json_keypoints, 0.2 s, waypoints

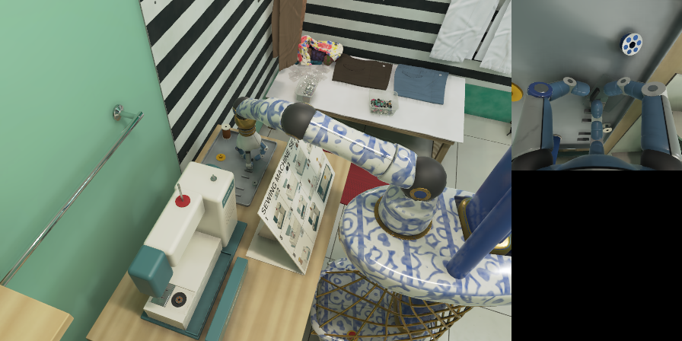R 536 -289 8, -10 6 -99, -87 48 12, 24, tips 0 -20 133, 18 10 133, -17 10 133. Base. Camera 391 650 1102, 9 -63 -77, -99 -13 -1
{"arm": {"points": [548.9, -296.3, 127.0, 555.5, -299.5, 5.2, 517.4, -278.3, 10.5], "thumb": [0.0, -20.0, 132.7], "index": [17.6, 9.8, 132.5], "middle": [-17.1, 9.9, 132.6]}, "base": [0.0, 0.0, 0.000]}

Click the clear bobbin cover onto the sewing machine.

{"arm": {"points": [547.7, -292.1, 126.6, 554.4, -295.3, 4.8, 516.2, -274.1, 10.1], "thumb": [0.0, -20.5, 132.8], "index": [17.4, 9.7, 132.9], "middle": [-17.0, 9.7, 133.0]}}
